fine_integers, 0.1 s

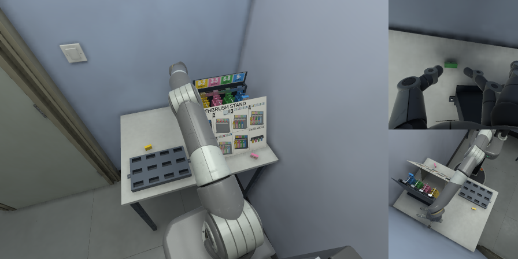R 855 -159 80, 20 -14 -97, -5 -99 13, 48, tips 0 -36 176, 30 124 157, 0 35 178, -30 124 157. Base. Head -23 49. Camera 12 126 819, 60 -26 -75, -39 -92 0
85497,-15889,7964,29871,-493,3064,4776,0,-3630,17601,3034,12425,15697,0,3477,17817,-3034,12448,15713,0,0,0,-4042,8536

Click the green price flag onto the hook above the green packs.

85528,-15829,6603,29960,-314,3134,4759,0,-3564,17598,3034,12427,15694,0,3484,17811,-3034,12394,15755,-1,4,0,-4023,8544
